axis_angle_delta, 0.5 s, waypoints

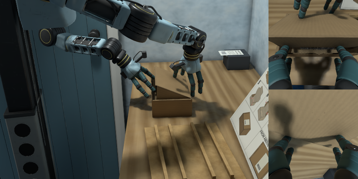R 537 7 90, 0 34 -94, -34 88 32, 109, tips 18 -62 131, 19 63 130, -19 61 131, -19 -62 131. L 388 44 78, 66 -11 -75, -17 -98 0, 112, tips 18 65 131, 19 -67 131, -19 -66 131, -19 66 131. Base. Camera 190 -1175 610, 10 91 -40, 99 -13 -5

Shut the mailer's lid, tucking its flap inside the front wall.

right position: -0.5 0.5 -1.2; rotation: -0.90 -0.36 0.25 9.8; gripper: 10.7; thumb: 0.0 0.0 0.0; index: 0.0 -0.3 0.2; middle: 0.0 0.0 0.0; ring: 0.0 0.1 0.0
left position: -1.7 0.3 0.7; rotation: 0.00 -0.09 -1.00 0.5; thumb: 0.1 0.1 0.0; index: 0.0 0.4 0.1; middle: 0.0 0.0 0.0; ring: 0.0 0.0 0.0
base: 0.0 0.0 0.0
